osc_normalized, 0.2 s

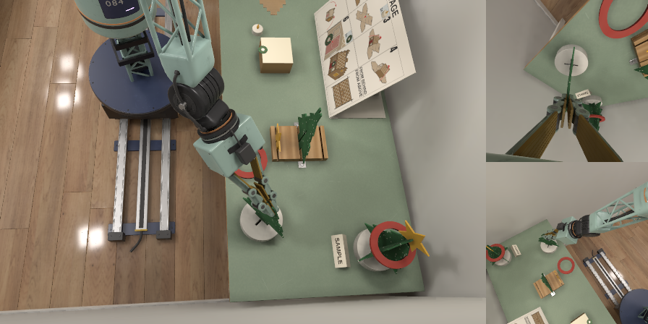R 990 158 177, 66 28 -69, -39 92 0, 3. Base. Camera 1125 -42 1042, -28 20 -94, 38 92 8

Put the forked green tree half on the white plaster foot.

[0.000, 0.000, -0.021, 0.000, 0.000, 0.000, 1.00, 0.000, 0.000, 0.000]
